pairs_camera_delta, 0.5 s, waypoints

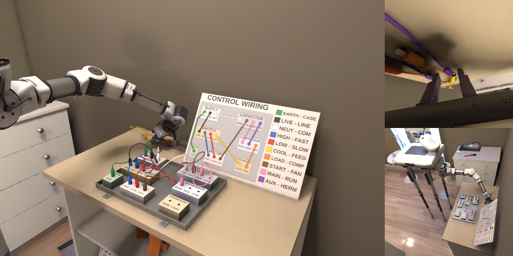R -172 54 1259, -53 47 70, -66 29 -69, 36. Base. Camera 560, 1 -92 -39

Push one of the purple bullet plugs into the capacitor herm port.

position x=+0 y=+1 z=+1 rotation rx=+0.3 ry=-0.1 rz=-0.1 grip=-36 | base forward=+0 left=+0 turn_left=+0.0
